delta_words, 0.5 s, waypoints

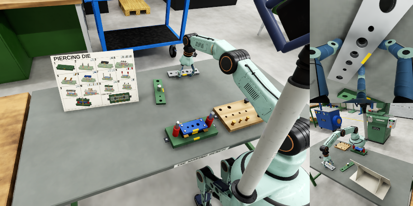R 232 744 1000, 0 100 1, 23 1 -97, 76, tips 0 -50 147, 38 22 147, -38 22 147. Base. Camera 759, 2 73 69, 100 -3 0

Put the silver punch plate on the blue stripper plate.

R away 1 tipaway 0 close 23t500511499i483490496m512493497 B500500500
